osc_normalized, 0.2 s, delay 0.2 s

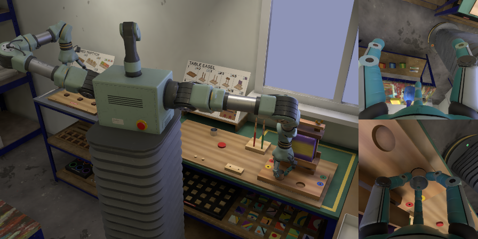R 243 -603 73, -1 1 -100, -9 100 1, 34, tips 0 -24 146, 23 13 146, -21 12 146. L 243 459 441, 0 0 -100, 48 -88 0, 142, tips 0 82 147, 71 -41 147, -71 -41 147. Base. Camera -1136 -600 1131, 81 29 -50, 32 -95 -3

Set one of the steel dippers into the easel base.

[0.000, 0.000, -0.027, 0.000, 0.000, 0.000, 0.74, 0.000, 0.000, 0.000, 0.000, 0.000, 0.000, 0.000, 0.000, 0.000, 0.000, 0.000, 0.000, 0.000, 0.000, 0.000, -1.00, 0.000, 0.000, 0.000, 0.000, 0.000, 0.000, 0.000, 0.000, 0.000, 0.000, 0.000, 0.000]
